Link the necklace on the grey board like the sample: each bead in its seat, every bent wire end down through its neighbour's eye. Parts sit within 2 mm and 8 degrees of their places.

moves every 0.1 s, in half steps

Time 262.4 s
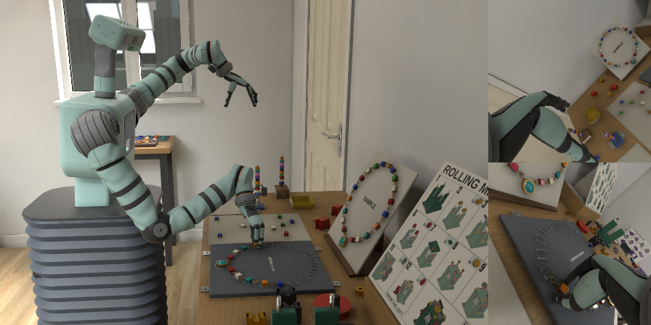C514 R510632549500600500533500406010t513523604i514554605m506537559e439614538 L499539633500600500400500492081t513510603i518411604m503410605e442503698

R498482500t500499500i500501500
R496470501500498500500
R488468516500490500500i499502500m500500502
R478474534500480500500i499502500
R465484558498468500500t500499500
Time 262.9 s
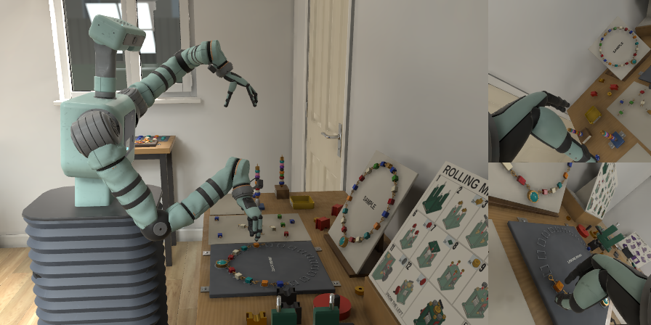C514 R508627552500600501541500409012t513522604i513556605m506537561e438614542 L499539633500600500400500492081t513510603i518411604m503410605e442503698

R455494576498458500500i500502500m500500502
R448498589500450500500
R443498596502446502500
R442498598502444502500
R444498599502444500500
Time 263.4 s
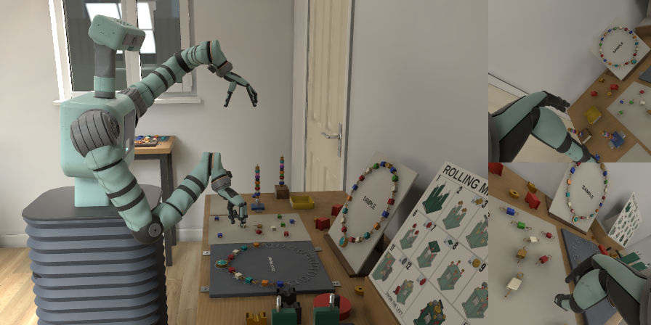C514 R494626577500600499578499437013t513521604i513558605m506537562e431617542 L499539633500600500400500492081t513510603i518411604m503410605e442504698

R444498601502444500500
R442500598502444502500e519492498
R446506593502448502500e534486495
R452512582502452502500e545480491
R462520562502464502500e543480491
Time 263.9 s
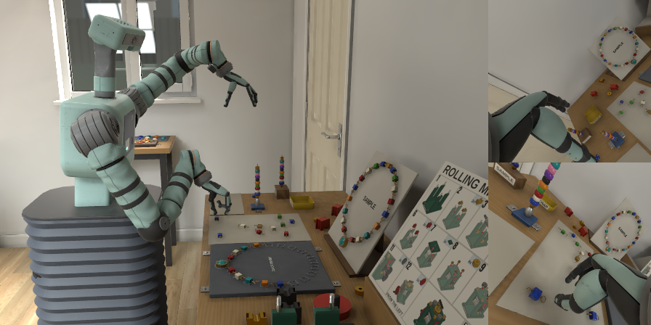C514 R480627603500600499598500482014t513521604i513558605m506537562e437614542 L499539633500600500400500492081t513510603i518411604m503410605e442503698

R475522540502476500500
R488514520502488500500
hold
hold
hold
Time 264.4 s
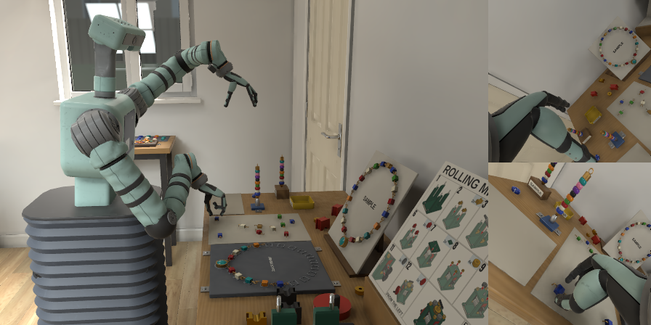C514 R477631609500600500600500493014t513521604i513558605m506537562e441612541 L499539633500600500400500492081t513510603i518411604m503410605e442503698

R500506498
R501514496
R501512496
R500508498
hold
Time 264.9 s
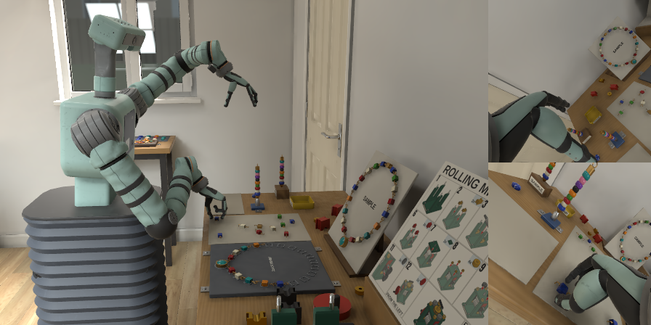C514 R477634609500600500600500493014t513521604i513558605m506537562e442612539 L499539633500600500400500492081t513510603i518411604m503410605e442503698

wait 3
Rt500502500i500499500
Rt500505500i500497500
hold
Rt500504500i500497500
Rt500503500i500497500
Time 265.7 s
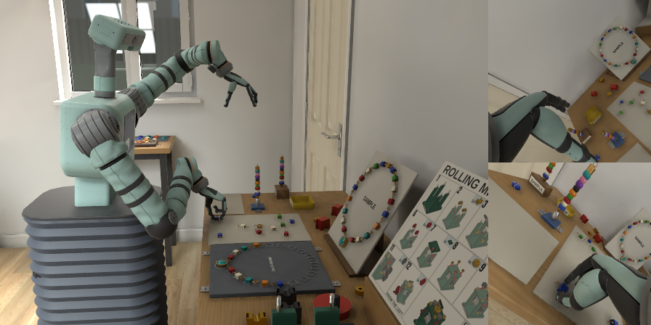C514 R477634609500600500600500493008t513526604i513555605m506537562e443612539 L499539633500600500400500492081t513510603i518411604m503410605e442503698

Ri500497500
Rt499500500i500501500
Rt500507498i501494498m500500499
Rt501514495i502486495m500500497
Rt502521492i503480492
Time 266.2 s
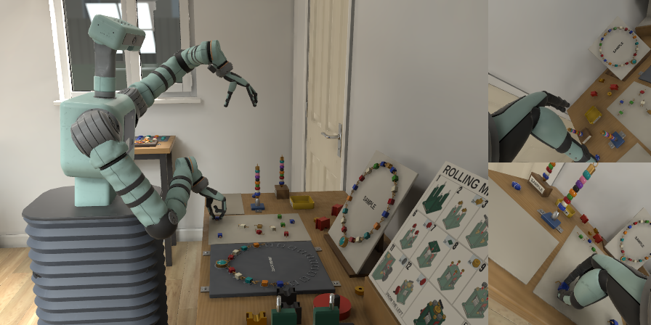C514 R477634609500600500600500493002t513529604i513551604m506537561e443612539 L499539633500600500400500492081t513510603i518411604m503410605e442503698

R498494500t502520492i503481492m500500497
R498482500m500500497
R499466496500498500500t502518492i503483493
R510458480502486502500t502517493i503484494m500500497e521492480
R524460462503470505500t502515494i503485495
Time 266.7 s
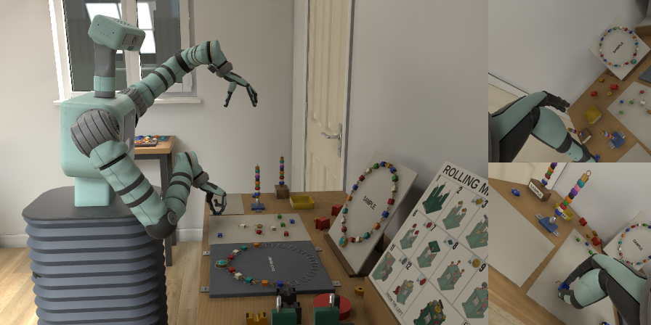C514 R478628607499600501600501498001t513530603i513551604m506537557e443611538 L498539633500600500400500492081t513510603i518411604m503410605e442504698

R544476438503452507500t502514495i503486495m500500497
R560492419504436509500t502513495i502486495
R569498406503424513500t502511496i501488495m500500498
R574496401503418513500i500488496m500501498
R576494400501416513500t502510497i501489496
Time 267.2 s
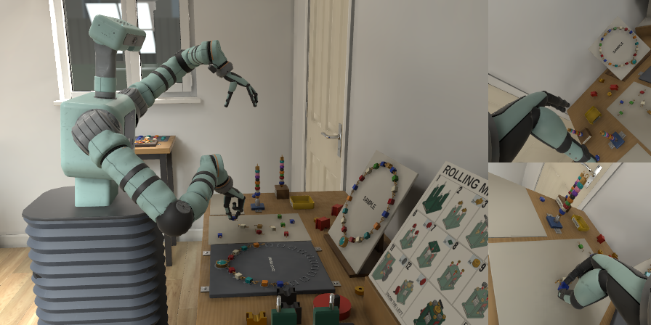C514 R494626586489599499582509556002t513530603i514551605m506537553e458592503 L499539633500600500400500492081t513510603i518411604m503410605e442504698

R577494398499416512500i501489496
R578496400497418514500e517446469
R577496404496420511500i501490497e526462503
R565498416496426509500
R551500431496438507500t501510497
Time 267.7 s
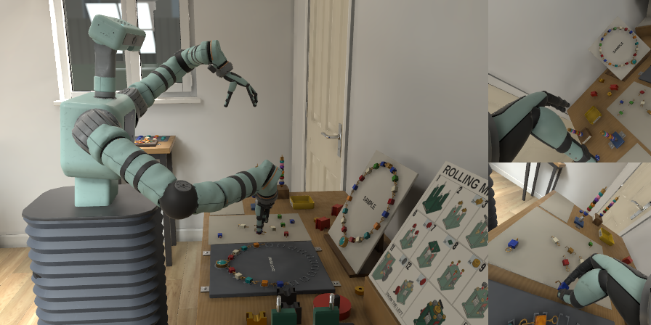C514 R515626559483598486519517597002t513530604i513551605m506538553e464578495 L499539633500600500400500492081t513510603i518411604m503410605e442503698

R532506456495458503500t501509497i502491497
R513512476496476501500t500508497i501492497
R504514491t501507497
R498512498t501507498
Rt501510497i501490497
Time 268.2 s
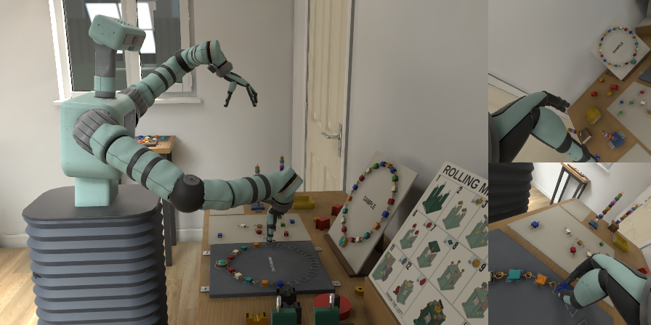C514 R520629552485597480498519598003t513529604i513551604m506538553e467577500 L499539633500600500400500492081t513510603i518411604m503410605e442503698

Rt501513496i502488496
Rt501514495
Ri502487495
Rt501512496i502488496
Rt501511496
R498496502
Ri502489497
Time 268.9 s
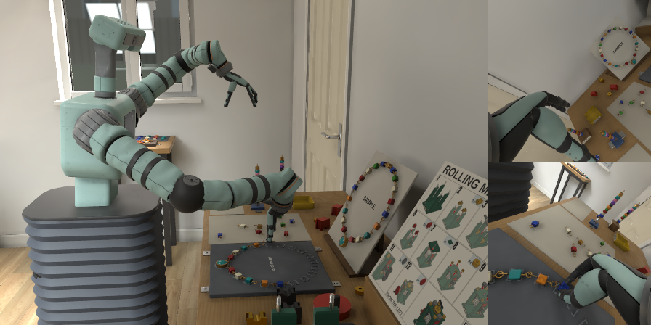C514 R520629552485597480498520598002t513530604i513551605m506538553e467577500 L499539633500600500400500492081t513510603i518411604m503410605e442503698

R498496502t502510497
Rt501510497
Rt501508498i501490497
Rt501507498i501492497
R498498500t501506498i501494498
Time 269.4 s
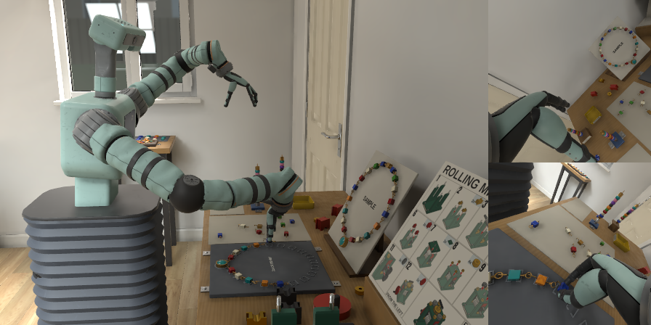C514 R520629552485597480498520598003t513529604i513551605m506538553e467577500 L499539633500600500400500492081t513510603i518411604m503410605e442503698

R498500500500504498500t501505499i501496499
R498504500498506498500t500504499m500500501
R496506499t500505499
R498504500i500494498
R502500498i500495499m500500501
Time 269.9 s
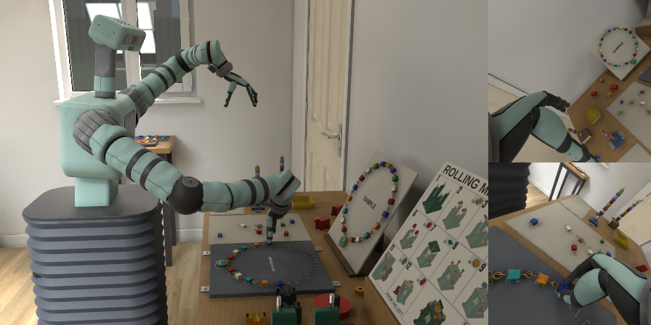C514 R520631552485597480501520598003t513529604i513552605m506538553e467578500 L499539633500600500400500492081t513510603i518411604m503410605e442503698

R502498500500498490500t501504499m500499502
R496498501501498476500i501496499
R491500502503498474500t500503499i500498499m500499502
R493498505505498487500t499502499m500500502
R498498502515500497500i500499500m500500503
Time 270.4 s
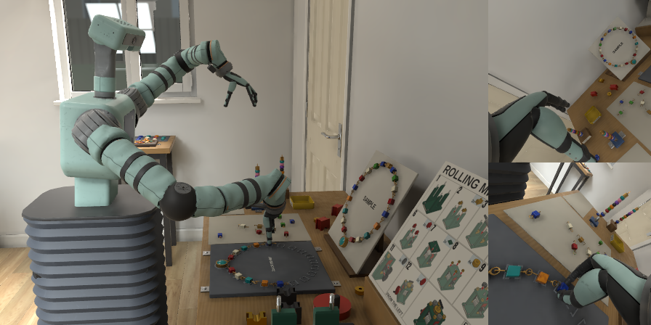C514 R520631552500598482502518598004t513528604i513552605m506537556e463580496 L498539633500600500400500492081t513510603i518411604m503410605e442503698

R499502496531500500500t500504499i500497499
R497500493533500499500t501508498i501495499m500500501
R497498495t501509498m500500498
Ri501495499
Rt500506498m500500498
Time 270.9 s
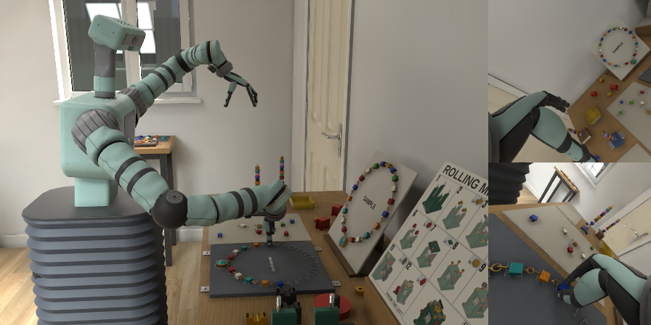C514 R520632551501600500502500600003t513529604i513551605m506537556e458584493 L499539633500600500400500492081t513510603i518411604m503410605e442503698

Rt500505499i500496499
Rt500503499i500498499
Rt500501500i500501500m500500501
Rt501500500
Rt500499500i500502500
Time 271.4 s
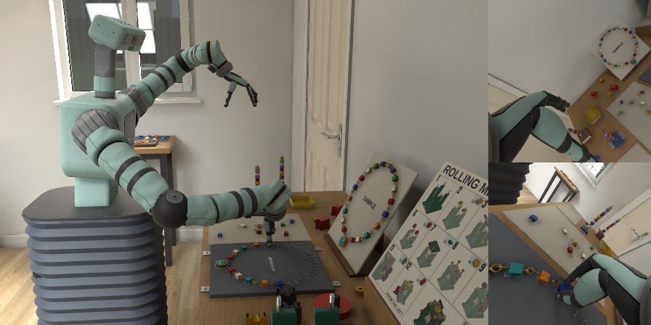C514 R520632551500600500502500600004t513527605i513552605m506537556e458584493 L499539633500600500400500492081t513510603i518411604m503410605e442503698

Rt500498500i500503500
Rt500498500i500503500
Rt500497499i500503500
Rt500497500
Rm500500503
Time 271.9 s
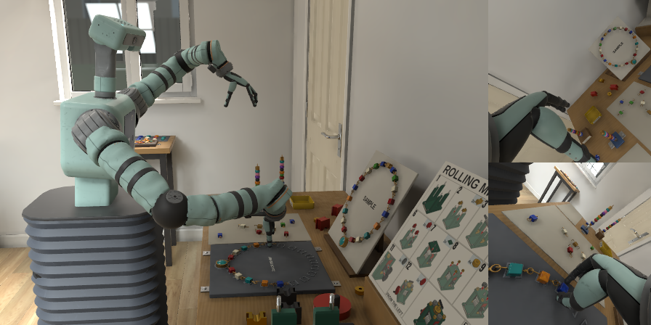C514 R520632552500600500502500600010t513524604i513556605m506537556e458584493 L499539633500600500400500492081t513510603i518411604m503410605e442503698

Rm499500504
Rt500499500m499500504
hold
Rm500500502
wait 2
R498484500t500499500i499501500m500500501
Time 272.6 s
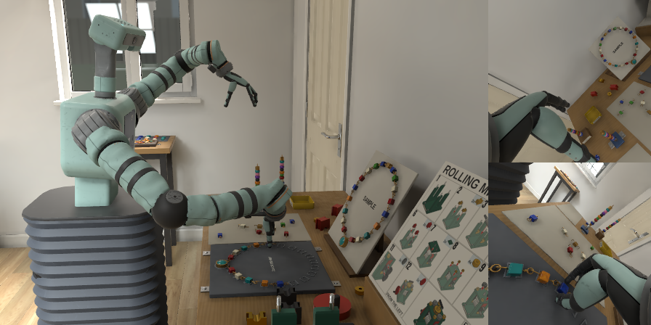C514 R520632552500600500502500600012t513522605i513556605m505536562e458584493 L499539633500600500400500492081t513510603i518411604m503410605e442503698

R497470504502502500500
R495468513502512500500
R493472525500524500500
R487484542500540500500
R482494556500554500500
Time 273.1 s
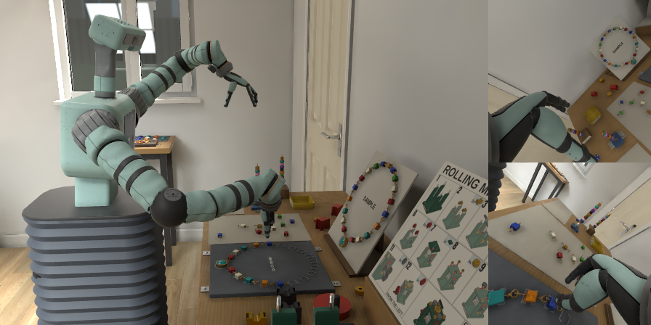C514 R518626557500600500521500598013t512521605i512557605m505536562e458583491 L499539633500600500400500492081t513510603i518411604m503410605e442503698

R481498563500562500500
R480498567500568500500e499526522
R480506567500566500500e498538536
R483516560502560500500
R488518547502546498500
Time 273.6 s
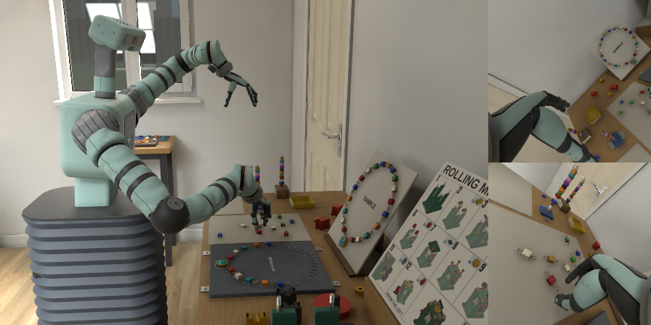C514 R514628575499600500572501569013t512521605i512557605m505536562e457590497 L499539633500600500400500492081t513510603i518411604m503410605e442503698

R489516530500530498500
R493508513500516500500
R497502504
hold
hold
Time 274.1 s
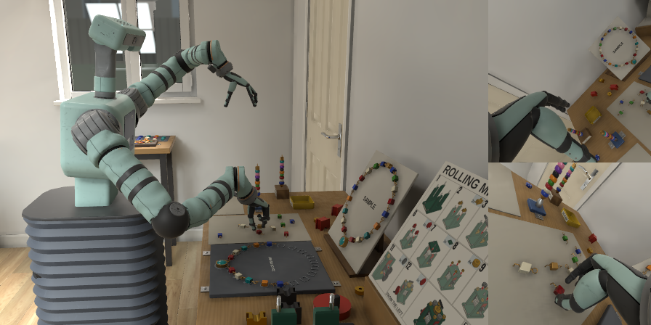C514 R513631579500600500581500558013t512521605i512557605m505536562e456594502 L499539633500600500400500492081t513510603i518411604m503410605e442503698

hold
hold
R498506500
R500514500
R500514500
R498508500
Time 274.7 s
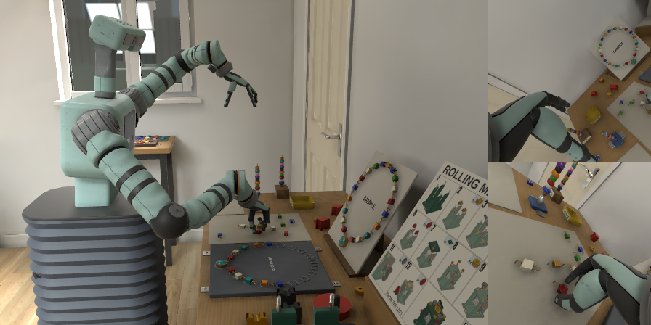C514 R513634579499600500581500558013t512521605i512557605m505536562e455595502 L499539633500600500400500492081t513510603i518411604m503410605e442504698

hold
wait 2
Rt500506500i500495500
hold
hold
Rt501504499i501496499
